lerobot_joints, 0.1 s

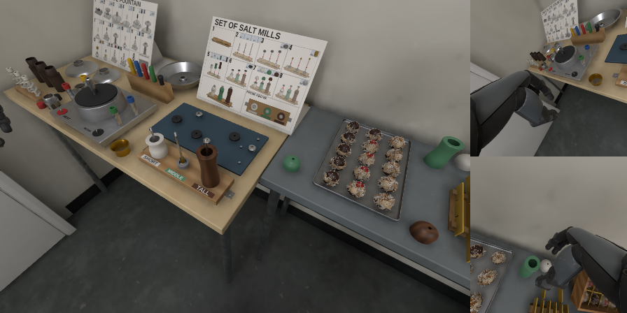R joints 100 110 -111 79 -88 49 -141, 543 -608 1048, 9 8 -99, 70 -71 0, 63, tips 16 7 124, 27 86 125, 6 86 125, -13 40 66. L joints 86 131 -81 118 -92 63 -141, 441 452 1105, 1 2 -100, -88 -47 -2, 10, tips 16 -28 123, 25 -65 125, 6 -43 74, -13 -40 67. Torso joints 641. Base. Head 0 49. Camera 128 0 1393, 66 0 -75, 0 -100 0
{"right_j1.pos": 100.1, "right_j2.pos": 109.5, "right_j3.pos": -111.1, "right_j4.pos": 78.7, "right_j5.pos": -88.0, "right_j6.pos": 48.8, "right_j7.pos": -141.3, "right_grip.pos": 65, "right_thumb_x.pos": 16.2, "right_thumb_y.pos": 7.0, "right_thumb_z.pos": 123.7, "right_index_x.pos": 27.1, "right_index_y.pos": 86.1, "right_index_z.pos": 124.9, "right_middle_x.pos": 5.6, "right_middle_y.pos": 86.1, "right_middle_z.pos": 124.9, "right_ring_x.pos": -13.1, "right_ring_y.pos": 40.1, "right_ring_z.pos": 66.3, "left_j1.pos": 86.4, "left_j2.pos": 130.6, "left_j3.pos": -80.7, "left_j4.pos": 118.2, "left_j5.pos": -92.4, "left_j6.pos": 62.6, "left_j7.pos": -140.8, "left_grip.pos": 10, "left_thumb_x.pos": 16.4, "left_thumb_y.pos": -28.0, "left_thumb_z.pos": 123.5, "left_index_x.pos": 25.2, "left_index_y.pos": -65.4, "left_index_z.pos": 124.8, "left_middle_x.pos": 5.6, "left_middle_y.pos": -43.5, "left_middle_z.pos": 74.4, "left_ring_x.pos": -13.1, "left_ring_y.pos": -40.2, "left_ring_z.pos": 66.7, "t1.pos": 640.8, "forward.pos": 0.0, "left.pos": 0.0, "turn_left.pos": 0.0, "pan.pos": 0.0, "tilt.pos": 48.7}

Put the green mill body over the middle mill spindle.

{"right_j1.pos": 95.2, "right_j2.pos": 104.5, "right_j3.pos": -113.4, "right_j4.pos": 72.9, "right_j5.pos": -84.5, "right_j6.pos": 42.2, "right_j7.pos": -139.6, "right_grip.pos": 66, "right_thumb_x.pos": 16.4, "right_thumb_y.pos": 7.4, "right_thumb_z.pos": 123.7, "right_index_x.pos": 27.3, "right_index_y.pos": 86.2, "right_index_z.pos": 124.9, "right_middle_x.pos": 5.6, "right_middle_y.pos": 86.6, "right_middle_z.pos": 124.9, "right_ring_x.pos": -13.1, "right_ring_y.pos": 40.1, "right_ring_z.pos": 66.4, "left_j1.pos": 86.4, "left_j2.pos": 130.7, "left_j3.pos": -80.7, "left_j4.pos": 118.2, "left_j5.pos": -92.3, "left_j6.pos": 62.6, "left_j7.pos": -140.9, "left_grip.pos": 11, "left_thumb_x.pos": 16.5, "left_thumb_y.pos": -28.1, "left_thumb_z.pos": 123.5, "left_index_x.pos": 24.7, "left_index_y.pos": -65.5, "left_index_z.pos": 124.8, "left_middle_x.pos": 5.6, "left_middle_y.pos": -43.6, "left_middle_z.pos": 74.0, "left_ring_x.pos": -13.2, "left_ring_y.pos": -40.2, "left_ring_z.pos": 66.8, "t1.pos": 640.8, "forward.pos": 0.0, "left.pos": 0.0, "turn_left.pos": 0.0, "pan.pos": 0.0, "tilt.pos": 48.7}
